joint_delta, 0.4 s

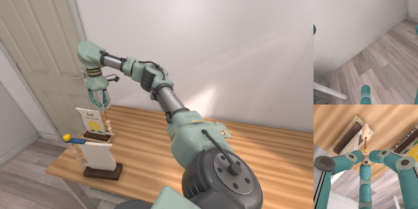R joints 102 41 -85 66 143 -134 -49, 586 -346 1044, 0 0 -100, -55 83 0, 12, tips 0 -13 147, 12 7 146, -13 7 146. L joints 4 71 63 133 -137 106 -95, 379 489 1233, 97 4 -25, 6 -100 4, 142, tips 0 82 147, 71 -41 147, -71 -41 147. Torso joints 316. Base. Head -56 33. Camera 75 -72 1372, 47 -70 -54, -83 -56 0

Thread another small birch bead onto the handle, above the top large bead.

R489489507489485505485488t500501499i499498499m503500499 L500500500500500500499500 B500500500
